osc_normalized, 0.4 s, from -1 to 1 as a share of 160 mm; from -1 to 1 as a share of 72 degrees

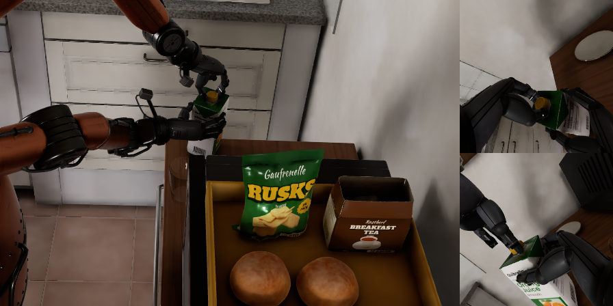R 562 350 1029, 54 84 -5, 84 -54 -5, 60, tips 12 3 105, 17 75 106, 2 76 105, -11 77 102. L 567 360 1067, 5 3 -100, -90 -42 -6, 19, tips 13 -25 104, 15 -57 105, 5 -55 104, -8 -34 50. Camera 463 -847 2019, 10 73 -68, 99 -5 9

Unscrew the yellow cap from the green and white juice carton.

[0.000, 0.000, 0.000, 0.000, 0.000, 0.000, -0.11, 0.000, 0.000, 0.000, 0.000, 0.000, 0.000, 0.000, 0.000, 0.000, 0.000, 0.000, 0.000, -0.005, 0.005, -0.010, 0.018, -0.030, 0.161, 0.97, -0.005, -0.008, -0.004, 0.006, -0.010, 0.006, 0.000, 0.000, 0.000, 0.000, -0.003, -0.016]
